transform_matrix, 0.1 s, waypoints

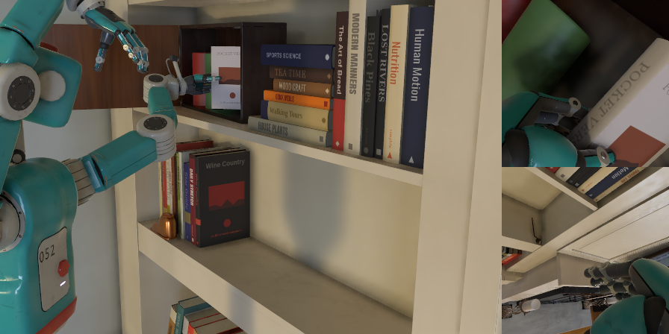R 210 14 1873, 0 0 -100, 100 0 0, 63, tips 10 -8 81, 14 69 82, 3 70 83, -8 70 80, -19 69 68. L 219 581 1819, 99 3 10, 2 -100 1, 13, tips 10 -19 84, 19 -41 83, 2 -43 83, -10 -42 79, -19 -59 72. Camera 586 -829 1916, -19 96 -22, 98 20 0
right matrix: 0.000 1.000 -0.002 0.210 1.000 0.000 0.001 0.014 0.001 -0.002 -1.000 1.873; gripper: 0.063; thumb: 0.010 -0.008 0.081; index: 0.014 0.069 0.082; middle: 0.003 0.070 0.083; ring: -0.008 0.070 0.080; little: -0.019 0.069 0.068
left matrix: -0.104 0.025 0.994 0.219 0.009 -1.000 0.026 0.581 0.995 0.011 0.104 1.819; gripper: 0.013; thumb: 0.010 -0.019 0.084; index: 0.019 -0.041 0.083; middle: 0.002 -0.043 0.083; ring: -0.010 -0.042 0.079; little: -0.019 -0.059 0.072

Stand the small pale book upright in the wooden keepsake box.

right matrix: 0.000 1.000 -0.001 0.210 1.000 0.000 0.001 0.015 0.001 -0.001 -1.000 1.872
left matrix: -0.103 0.025 0.994 0.245 0.010 -1.000 0.026 0.603 0.995 0.012 0.103 1.809; gripper: 0.000; thumb: 0.015 -0.050 0.069; index: 0.013 -0.025 0.076; middle: 0.002 -0.042 0.083; ring: -0.009 -0.036 0.078; little: -0.019 -0.060 0.072
